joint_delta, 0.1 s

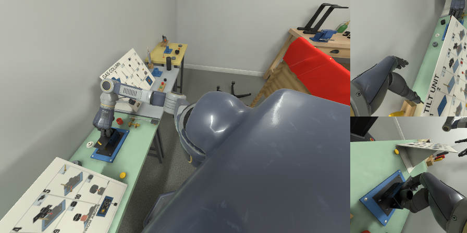R joints 38 65 -68 61 100 -89 -114, 552 -156 101, 31 23 -92, -58 81 1, 27, tips 15 22 124, 25 65 125, 5 63 125, -10 43 56, -22 42 51. L joints 83 79 -44 110 92 -99 3, 387 345 324, 0 0 -100, -94 35 0, 96, tips 15 12 123, 21 -106 124, 4 -106 125, -13 -107 122, -28 -104 102. Torso joints 568. Base. Head -57 50. Camera 75 -64 624, 34 -54 -77, -84 -54 0

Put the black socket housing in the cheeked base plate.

R496503499494502493506485t502524493i498487495m500488495r500500500l500500500 L500500500500500500500500 B500500500 E500500
